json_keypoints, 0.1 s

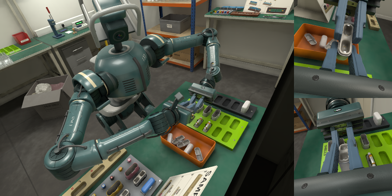R 394 25 150, 0 94 -33, 100 0 2, 17. L 394 34 116, 0 -95 -32, -100 0 -2, 21. Base. Camera 667 -430 643, -59 50 -63, 73 67 -15
{"right": {"points": [393.1, -87.9, 190.0, 375.0, 25.2, 149.5, 412.4, 25.2, 150.1]}, "left": {"points": [393.7, 148.2, 153.5, 373.6, 34.4, 115.4, 414.9, 34.3, 116.0]}, "base": [0.0, 0.0, 0.000]}

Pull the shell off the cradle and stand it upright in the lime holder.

{"right": {"points": [393.4, -87.9, 190.1, 384.0, 25.1, 149.5, 404.2, 25.1, 149.9]}, "left": {"points": [394.0, 148.2, 153.5, 368.7, 34.4, 115.3, 420.0, 34.3, 116.1]}, "base": [-0.1, 0.2, 0.000]}
